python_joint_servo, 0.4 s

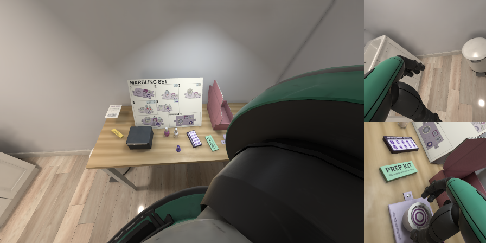R joints -41 14 54 103 77 -65 -66, 163 -523 53, 3 1 -100, 98 20 3, 63, tips 15 7 125, 24 85 125, 6 85 125, -10 40 66, -22 39 60. L joints 2 48 27 114 53 -88 1, 429 447 303, 0 0 -100, -100 0 0, 96, tips 15 12 123, 21 -106 124, 4 -106 125, -13 -107 122, -28 -104 102. Torso joints 337. Base. Head -39 49. Camera 79 -49 639, 48 -42 -77, -63 -78 3
right.servo_j([-0.723, 0.250, 0.941, 1.805, 1.346, -1.141, -1.152])
right.gripper.move(0.063)
right.move_thumb(0.015, 0.007, 0.125)
right.move_index(0.024, 0.085, 0.125)
right.move_middle(0.006, 0.085, 0.125)
right.move_ring(-0.010, 0.040, 0.066)
right.move_little(-0.022, 0.039, 0.060)
left.servo_j([0.031, 0.833, 0.475, 1.996, 0.930, -1.542, 0.025])
left.gripper.move(0.096)
left.move_thumb(0.015, 0.012, 0.123)
left.move_index(0.021, -0.106, 0.124)
left.move_middle(0.004, -0.106, 0.125)
left.move_ring(-0.013, -0.107, 0.122)
left.move_little(-0.028, -0.104, 0.102)
torso.move(0.337)
base.move(0.000, 0.000, 0.000)
head.move(-0.679, 0.848)

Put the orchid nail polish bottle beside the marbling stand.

right.servo_j([-0.797, 0.204, 0.810, 2.106, 1.189, -1.068, -0.869])
right.gripper.move(0.041)
right.move_thumb(0.015, 0.018, 0.125)
right.move_index(0.024, 0.074, 0.125)
right.move_middle(0.006, 0.074, 0.125)
right.move_little(-0.021, 0.039, 0.060)
left.servo_j([0.032, 0.835, 0.476, 1.998, 0.930, -1.544, 0.027])
torso.move(0.336)
